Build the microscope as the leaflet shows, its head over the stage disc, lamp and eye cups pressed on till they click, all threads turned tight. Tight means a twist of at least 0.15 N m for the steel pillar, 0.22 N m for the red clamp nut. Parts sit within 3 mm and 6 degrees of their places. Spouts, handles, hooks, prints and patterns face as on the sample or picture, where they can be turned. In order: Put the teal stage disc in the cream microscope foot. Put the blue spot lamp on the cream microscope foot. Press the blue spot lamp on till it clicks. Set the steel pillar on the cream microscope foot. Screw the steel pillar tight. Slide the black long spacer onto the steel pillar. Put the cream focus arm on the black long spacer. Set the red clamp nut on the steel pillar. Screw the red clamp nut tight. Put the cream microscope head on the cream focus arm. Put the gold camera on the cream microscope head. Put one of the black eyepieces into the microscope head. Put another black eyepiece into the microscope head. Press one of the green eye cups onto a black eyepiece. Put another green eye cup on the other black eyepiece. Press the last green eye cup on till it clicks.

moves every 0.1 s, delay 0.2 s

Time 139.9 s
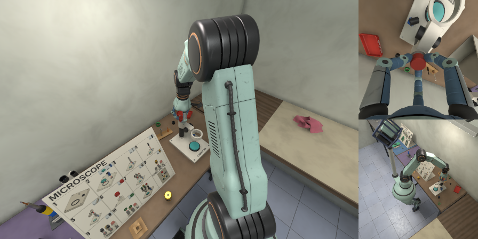C546 R503638386500600500413500451027t500478646i519511646m481511646e516523318

R500499499500552501500
R500499499500552501500
R500500500499552501500
R500500499499551501500
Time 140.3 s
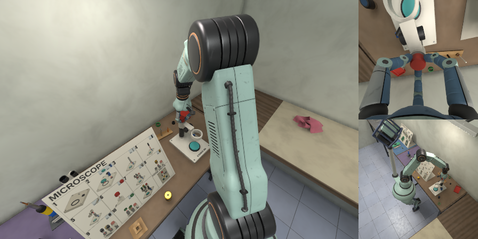C546 R503638386500600501401500517027t500478646i518511646m481511646e516523318

R500499499500552501500
R500499499500552501500
R500500499500551501500
R500500499500551501500
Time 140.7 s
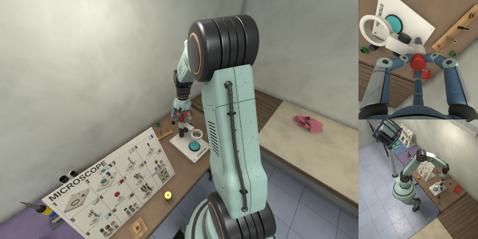C546 R503638386500600500441500581027t500478646i518511646m481511646e516523318

R500499499500551501500
R500499499500552501500
R500500499500552501500
R500499500500551501500
